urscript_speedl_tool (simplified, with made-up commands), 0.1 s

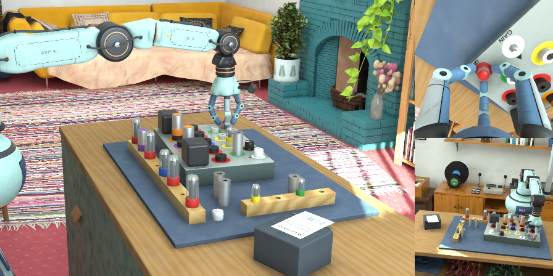R 67 564 1918, 4 100 1, -83 4 -56, 34, tips 0 -25 146, 22 12 146, -21 12 146. Base. Camera 646, 0 31 95, 100 -1 0

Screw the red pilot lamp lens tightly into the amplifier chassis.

speedl(in_tool([0.004, -0.003, -0.008, 0.04, 0.05, -0.96]), a=5)
rq_move(193)
set_thumb([0.000, 0.000, 0.000])
set_index([0.000, 0.000, 0.000])
set_middle([0.000, 0.000, 0.000])
set_base([0.000, 0.000, 0.00])
